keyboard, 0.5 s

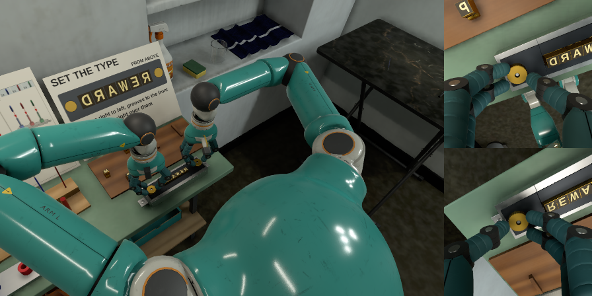R 1 721 563, -3 100 -3, -96 -4 -28, 19, tips 0 -19 145, 12 17 147, -12 17 147. L -122 724 457, 3 100 3, 96 -4 27, 18, tips 0 18 145, 12 -17 146, -12 -17 147. Base. Camera 1540, 8 76 64, 99 -10 0

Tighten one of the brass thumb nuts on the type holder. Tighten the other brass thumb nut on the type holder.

R> a1 w1 i2 q62 j1 L> a1 r1 k2 q62 l2
